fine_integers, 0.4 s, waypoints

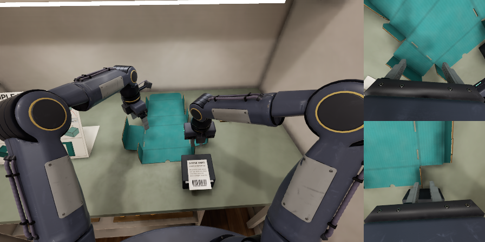R 453 -94 950, 12 2 -99, 2 -100 -1, 25. L 565 145 982, -3 -6 -100, -77 -64 6, 88. Base. Head -4 46. Camera 53 -5 1505, 69 -5 -72, -7 -100 0
45343,-9368,95044,-31191,-349,-1925,2455,56545,14511,98161,27844,-12999,14,8835,0,0,0,-682,8033

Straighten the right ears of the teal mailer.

45026,-7990,91419,-31326,-320,-2201,2377,56314,9165,93046,23382,-20790,20,8827,4,-11,0,-688,8035
